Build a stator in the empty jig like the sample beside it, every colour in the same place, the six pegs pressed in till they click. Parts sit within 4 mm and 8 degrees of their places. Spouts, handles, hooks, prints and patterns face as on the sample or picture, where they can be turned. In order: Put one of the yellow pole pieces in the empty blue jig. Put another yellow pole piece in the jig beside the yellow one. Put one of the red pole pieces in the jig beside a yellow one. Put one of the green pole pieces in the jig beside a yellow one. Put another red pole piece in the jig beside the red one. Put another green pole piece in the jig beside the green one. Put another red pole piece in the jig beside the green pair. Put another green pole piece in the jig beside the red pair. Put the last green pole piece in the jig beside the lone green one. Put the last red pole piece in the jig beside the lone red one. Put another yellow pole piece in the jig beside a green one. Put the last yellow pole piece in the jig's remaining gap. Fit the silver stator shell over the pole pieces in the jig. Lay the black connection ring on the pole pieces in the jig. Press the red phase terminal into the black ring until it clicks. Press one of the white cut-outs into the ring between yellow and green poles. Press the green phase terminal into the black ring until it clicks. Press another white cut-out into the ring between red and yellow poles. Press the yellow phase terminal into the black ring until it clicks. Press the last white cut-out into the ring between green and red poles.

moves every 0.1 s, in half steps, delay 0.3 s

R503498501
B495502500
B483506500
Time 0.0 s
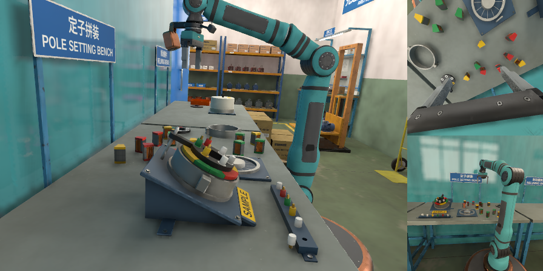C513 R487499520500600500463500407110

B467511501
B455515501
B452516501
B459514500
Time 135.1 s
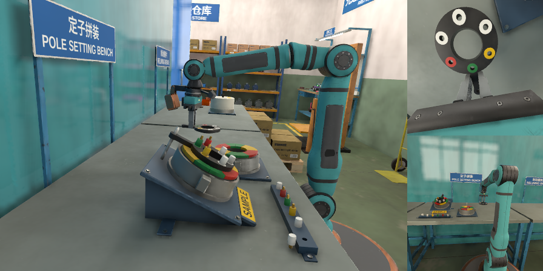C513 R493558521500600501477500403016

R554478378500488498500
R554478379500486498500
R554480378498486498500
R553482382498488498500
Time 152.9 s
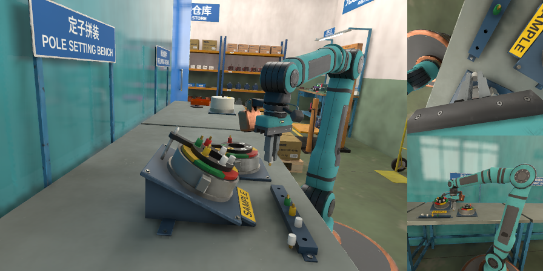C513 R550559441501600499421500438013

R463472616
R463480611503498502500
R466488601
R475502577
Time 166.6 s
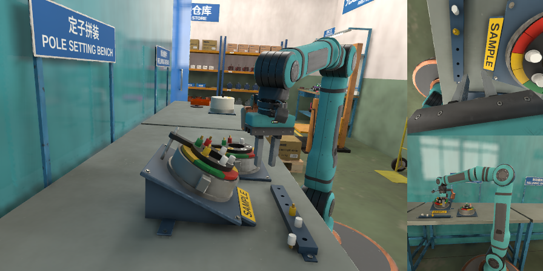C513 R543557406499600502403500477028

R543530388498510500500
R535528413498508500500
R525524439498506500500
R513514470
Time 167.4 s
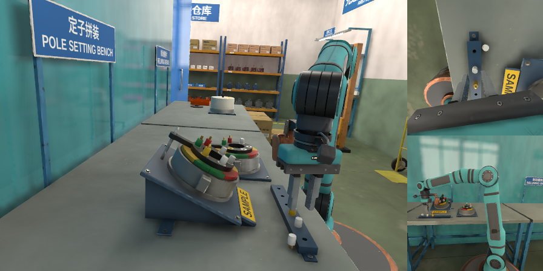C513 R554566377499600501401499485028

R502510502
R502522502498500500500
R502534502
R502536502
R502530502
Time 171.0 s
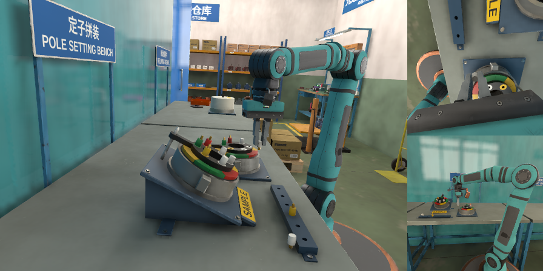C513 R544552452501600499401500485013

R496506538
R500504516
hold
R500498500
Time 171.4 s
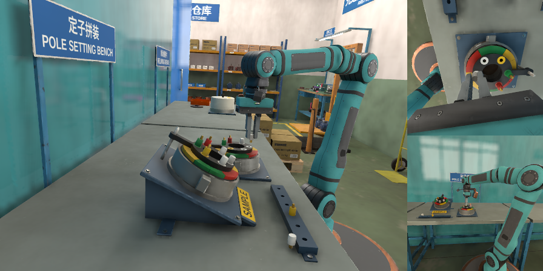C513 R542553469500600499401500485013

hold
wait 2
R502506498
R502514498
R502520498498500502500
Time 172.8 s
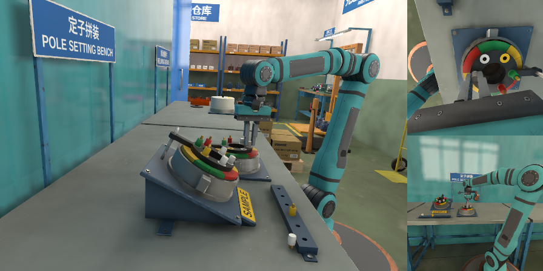C513 R541559470499600499401499485013

R502504500
R502502500
hold
hold
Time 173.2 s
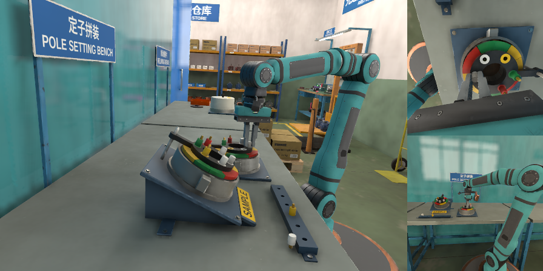C513 R541560470499600499401499485013

R502498500500500500500
hold
hold
hold
R502498500500500500515
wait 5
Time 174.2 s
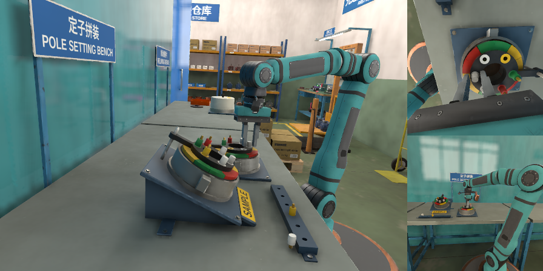C513 R541560470499600499401499485028

R502482498502500500500
R503464494
R506454471
R510458443
R518476408
R522490382
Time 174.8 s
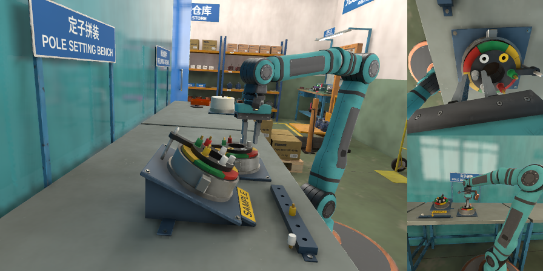C513 R542555469499600500401499485028

R524502366
R524510362
R524516362
R524520362498500498500
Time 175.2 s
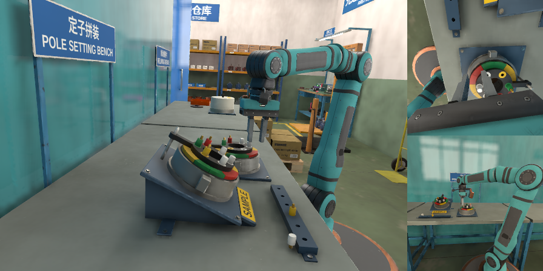C513 R544552451499600500401499485028

R524522364
R524524364
R524526364
R524526364
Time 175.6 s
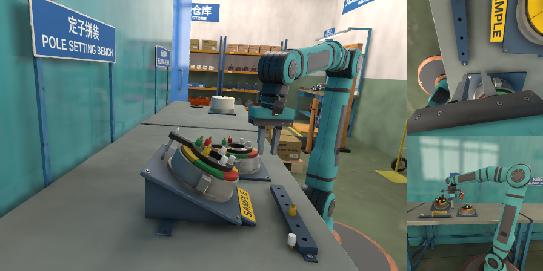C513 R548556427500600500401500485028

R524528368
R524528378
R518526404
R514522433
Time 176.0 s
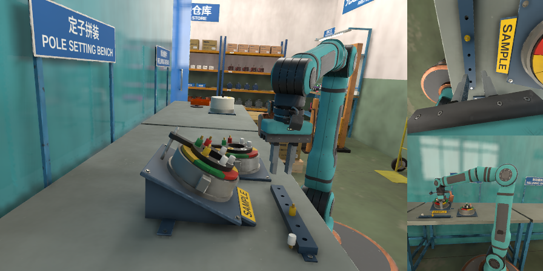C513 R552561403500600500401500485028

R507512465
R504504486500500500500
R503500496
hold
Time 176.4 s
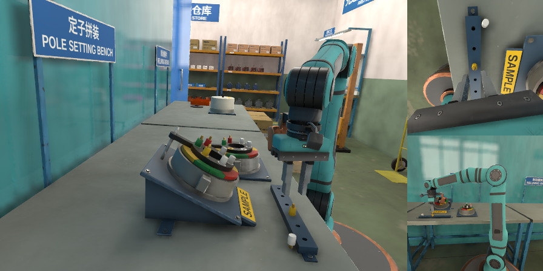C513 R554565389500600500401500485028

hold
R502512502
R502526502
R502540502
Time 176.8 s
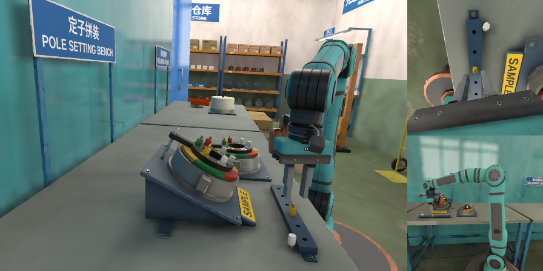C513 R554565388500600500401500485028

R502542502
R502534500
R502524500
R504512501
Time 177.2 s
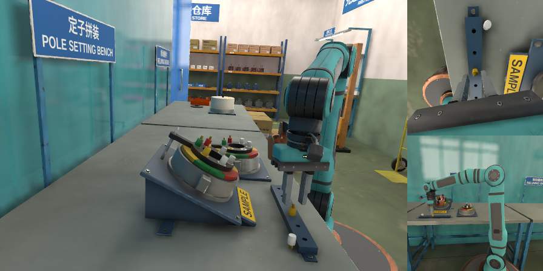C513 R554570389500600500401500485028

hold
hold
hold
R502498502498500500472
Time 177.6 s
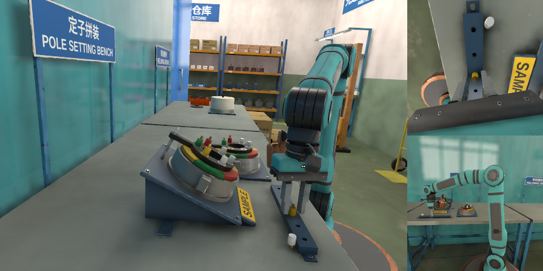C513 R554575389500600500401500485028

hold
hold
hold
hold
hold
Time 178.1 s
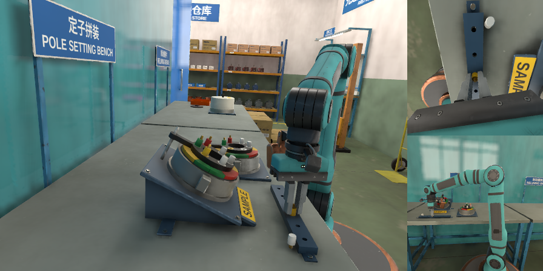C513 R554575389500600500401500485013

R502480500
R499464506
R492450529
R479450558
R469454588
R460458605
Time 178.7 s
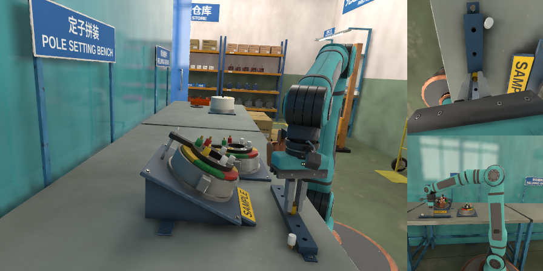C513 R554571389500600500401500485013

R456462617
R454464618
R454468620
R453470622
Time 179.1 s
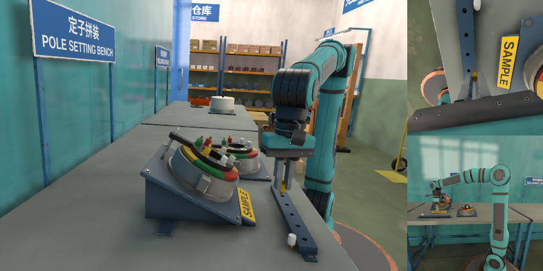C513 R548564404501600499401501485013

R453470622
R453472622
R453474622
R453476622
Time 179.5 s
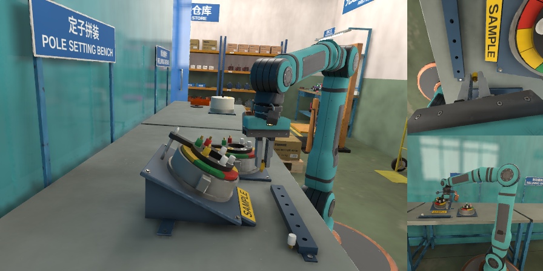C513 R540558425501600499401501485013

R454478620
R457482613
R466490590
R478496563504500503500
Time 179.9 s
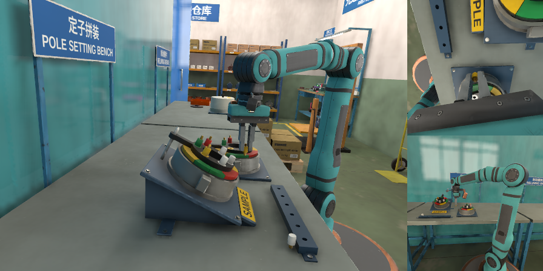C513 R531554446501600499401501485013

R489500535
hold
hold
hold
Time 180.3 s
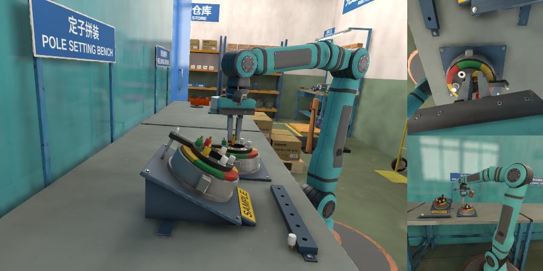C513 R526553461500600500401500485013

hold
R502506500498500500500
R502514500
R502520500
R502522500
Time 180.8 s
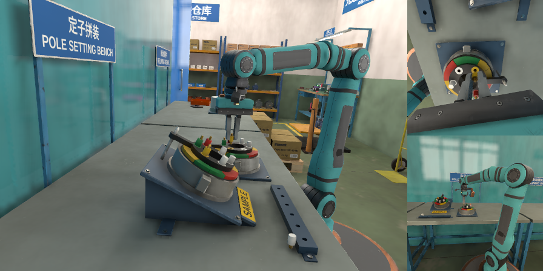C513 R525553462500600500401500485013

R502522498
R502522498
R502528500
R502532500
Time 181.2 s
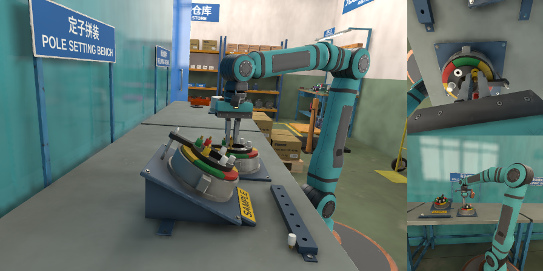C513 R525557462500600500401500485013

R502532500
R502530500
R502514500
R502500500
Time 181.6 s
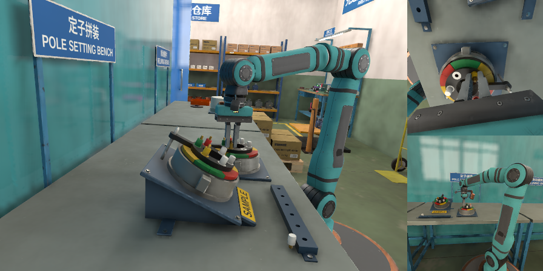C513 R525559462499600499401499485014

R502498500
hold
hold
R502498500500500500515
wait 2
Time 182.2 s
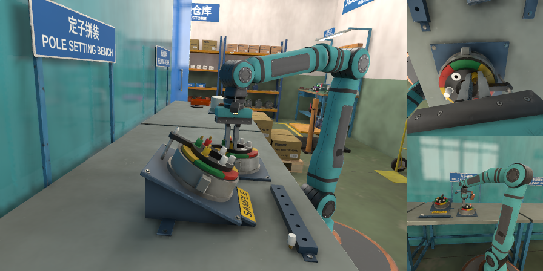C513 R525560462500600500401500485013

hold
hold
hold
R502478500
R502460498
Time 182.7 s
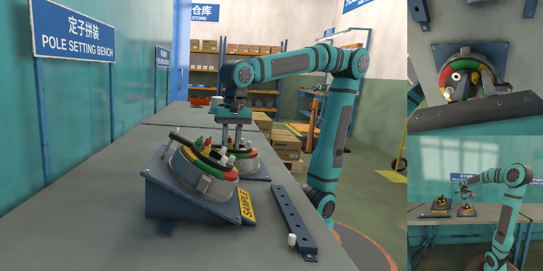C513 R525560462500600500401500485028

R506450485
R511456467500502500500
R518472432500504500500
R525488401500506500500
R529502377500508500500
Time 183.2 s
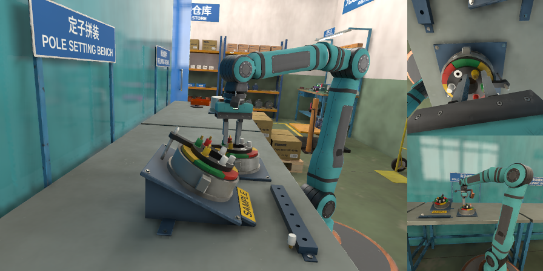C513 R525555461500600500401500485028

R531510369498510500500
R531516369498510500500
R531518368498510500500
R533520368500510500500
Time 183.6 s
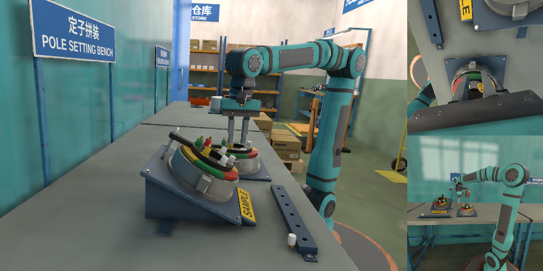C513 R529553443500600500401500489028

R533520368498510498500
R533520370498510500500
R531520369498510500500
R531520369498510500500
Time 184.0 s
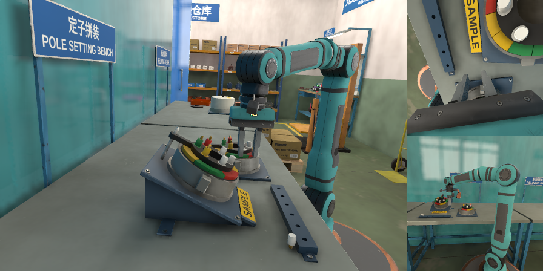C513 R533556423500600500400500495028

R531520368498510498500
R531522370498512498500
R531522371500512500500
R531524375500510500500
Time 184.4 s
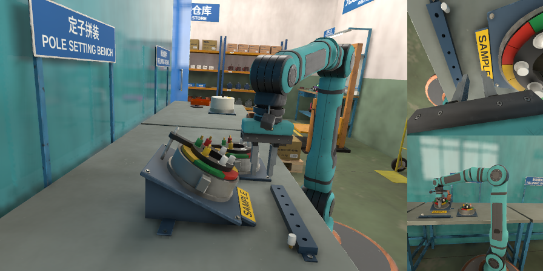C513 R538559400500600500400500501028

R529526384498508500500
R523526408498508500500
R515522438
R509512469
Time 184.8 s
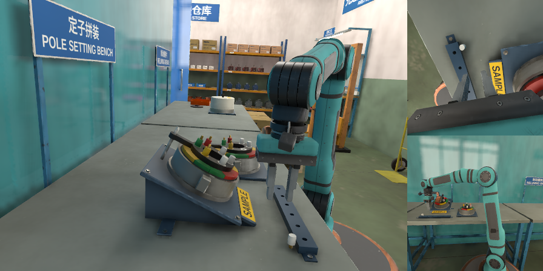C513 R544564374500600501400500508028

R505504489
hold
hold
hold
